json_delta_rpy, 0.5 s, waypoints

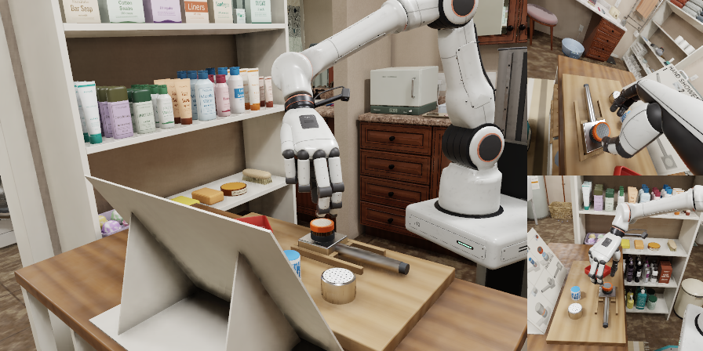R 553 59 141, 1 1 -100, 29 96 1, 63, tips 22 24 177, 34 108 178, 9 109 178, -14 57 94, -30 55 84. Base. Camera 982 779 446, -37 -88 -28, -91 41 -6

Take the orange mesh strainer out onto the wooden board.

{"arm": {"position": {"x": -5.1, "y": -12.5, "z": -1.3}, "rotation": {"roll": -0.4, "pitch": 0.3, "yaw": -1.7}, "thumb": {"thumb_x": 0.1, "thumb_y": -0.2, "thumb_z": 0.0}, "middle": {"middle_x": 0.0, "middle_y": -0.5, "middle_z": 0.5}, "ring": {"ring_x": 0.0, "ring_y": 0.1, "ring_z": -0.8}, "little": {"little_x": 0.0, "little_y": -0.1, "little_z": 0.3}}, "base": {"forward": 0.1, "left": 0.1, "turn_left": 0.0}}
